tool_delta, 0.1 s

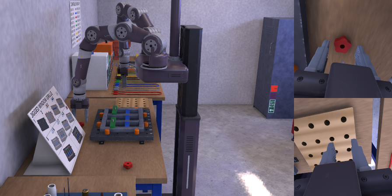R -146 565 2158, 0 100 0, -4 0 100, 35. L -360 650 1697, -1 100 0, -100 -1 -3, 56. Base. Camera 692, 0 29 96, 100 -2 0

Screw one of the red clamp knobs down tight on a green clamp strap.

R500500500500500500500 L500500514500500500500 B500500500
